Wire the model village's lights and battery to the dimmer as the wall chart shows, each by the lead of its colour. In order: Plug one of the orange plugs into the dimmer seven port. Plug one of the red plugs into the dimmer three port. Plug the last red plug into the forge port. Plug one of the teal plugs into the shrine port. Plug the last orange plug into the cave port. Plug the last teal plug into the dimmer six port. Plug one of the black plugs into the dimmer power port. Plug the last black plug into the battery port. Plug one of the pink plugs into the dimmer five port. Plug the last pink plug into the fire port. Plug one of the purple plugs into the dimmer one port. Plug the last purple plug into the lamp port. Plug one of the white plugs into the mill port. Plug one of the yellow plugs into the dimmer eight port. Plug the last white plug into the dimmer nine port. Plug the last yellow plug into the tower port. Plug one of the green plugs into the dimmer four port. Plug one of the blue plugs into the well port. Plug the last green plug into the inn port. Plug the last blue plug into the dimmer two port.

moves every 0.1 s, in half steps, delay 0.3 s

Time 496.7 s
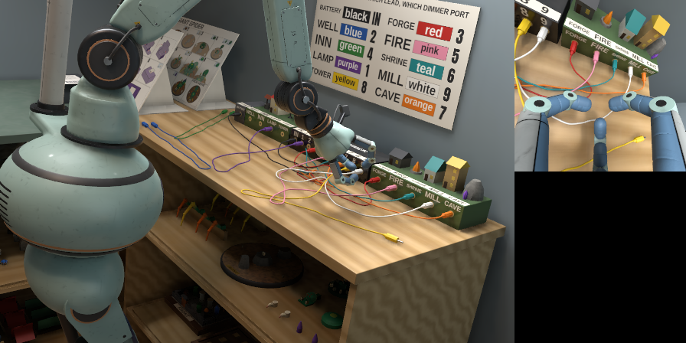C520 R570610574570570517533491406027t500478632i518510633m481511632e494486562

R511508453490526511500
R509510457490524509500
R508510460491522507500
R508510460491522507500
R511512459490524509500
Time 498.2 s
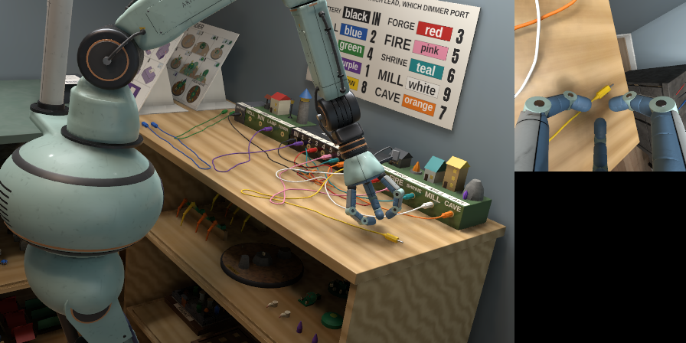C520 R578624540546582466481472406027t500478632i518510633m481511632e504497560

R526526480500510500500
R521528484500508500500
R512526491
R506522496
hold
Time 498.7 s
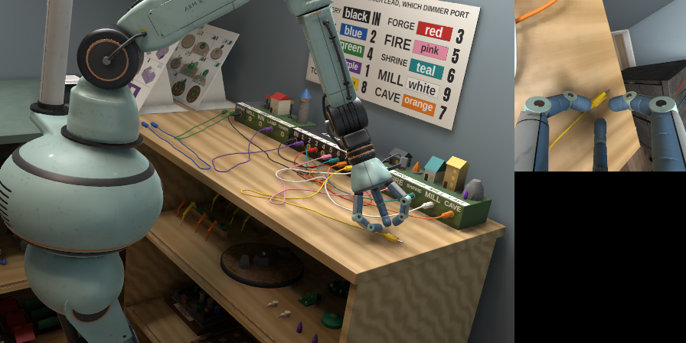C520 R582627537544582463475471407027t500478632i518510633m481511632e508502560

R501508498t500500501
Rt500499502
Rt500499502
Rt500504501i496498500m504497500
hold
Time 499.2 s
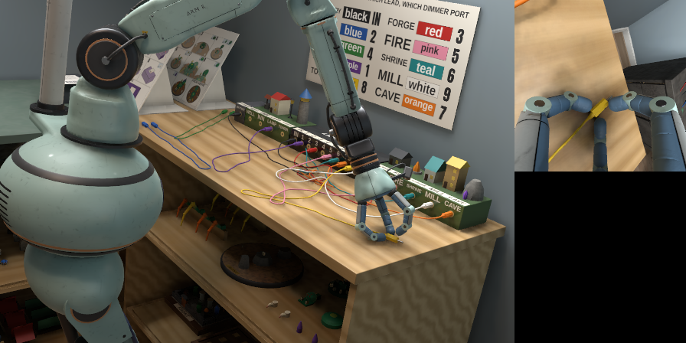C520 R584631536543582463474472408027t500479631i518510633m481511632e510505559

Rt500505500i495498500
Rt500504500i495498500m504498500
Ri496497500m504498500
Rt500503501i496497500m504498500
Rt500504501i496497500m504497500
